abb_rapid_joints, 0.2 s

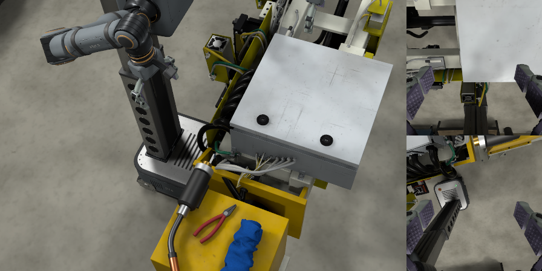R joints 31 122 93 123 -110 19, 328 -481 327, 15 1 -99, -27 -96 -5, 106. L joints 110 -21 7 8 -115 23, 606 -5 238, 0 0 -100, 0 -100 0, 106. Torso joints 901. Camera 874 -1165 1454, -29 45 -85, 91 41 -9
T_ROB_R: MoveAbsJ [31.0,121.6,92.9,123.2,-110.4,18.5], vmax, fine, tool0;
T_ROB_R: g_MoveTo 105.9;
T_ROB_L: MoveAbsJ [110.0,-20.7,6.8,7.7,-115.4,22.9], vmax, fine, tool0;
T_ROB_L: g_MoveTo 106.0;
Set_torso [900.9];

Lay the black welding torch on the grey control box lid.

T_ROB_R: MoveAbsJ [34.7,106.4,83.4,104.0,-109.8,32.3], vmax, fine, tool0;
T_ROB_R: g_MoveTo 106.0;
T_ROB_L: MoveAbsJ [109.3,-20.7,8.0,7.5,-116.0,22.9], vmax, fine, tool0;
